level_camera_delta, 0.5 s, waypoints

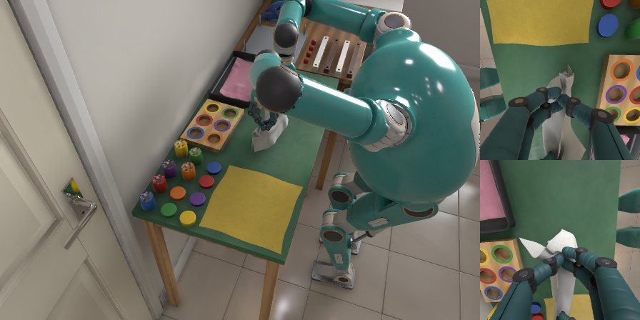R 142 876 1032, 0 100 -1, 91 0 -40, 0, tips 0 -2 145, 12 11 145, -12 9 147. L 82 878 902, 0 100 0, -91 0 41, 0, tips 0 5 143, 12 -6 145, -12 -1 144. Base. Camera 1009, 1 76 65, 100 -1 0

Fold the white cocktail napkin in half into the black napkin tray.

R499472541501495501501t500531476i500479490m500472484 L504471539500495501501t500474483i500522487m500520488 B500500500
